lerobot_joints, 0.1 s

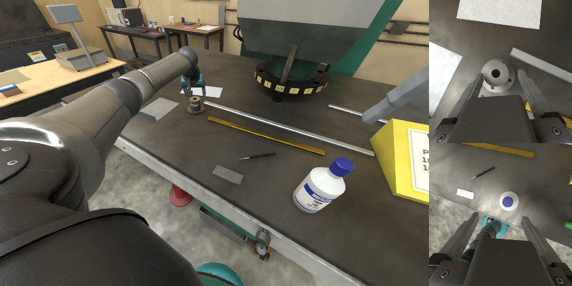R joints 111 47 -74 113 -68 97 -121, 352 -96 315, 16 21 -96, 25 -95 -16, 80. L joints 66 49 -55 56 52 -70 37, 581 463 80, 42 25 -87, 55 -84 2, 65. Torso joints 346. Camera 77 43 446, 58 37 -72, 53 -85 0
{"right_j1.pos": 110.9, "right_j2.pos": 46.5, "right_j3.pos": -74.0, "right_j4.pos": 112.9, "right_j5.pos": -68.4, "right_j6.pos": 97.5, "right_j7.pos": -121.5, "right_grip.pos": 100, "left_j1.pos": 66.3, "left_j2.pos": 48.9, "left_j3.pos": -54.9, "left_j4.pos": 55.6, "left_j5.pos": 51.9, "left_j6.pos": -70.2, "left_j7.pos": 36.7, "left_grip.pos": 82, "t1.pos": 345.5}

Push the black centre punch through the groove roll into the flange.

{"right_j1.pos": 110.9, "right_j2.pos": 46.5, "right_j3.pos": -74.0, "right_j4.pos": 112.9, "right_j5.pos": -68.4, "right_j6.pos": 97.5, "right_j7.pos": -121.5, "right_grip.pos": 100, "left_j1.pos": 66.4, "left_j2.pos": 47.1, "left_j3.pos": -55.4, "left_j4.pos": 64.9, "left_j5.pos": 46.4, "left_j6.pos": -81.2, "left_j7.pos": 57.4, "left_grip.pos": 77, "t1.pos": 345.4}
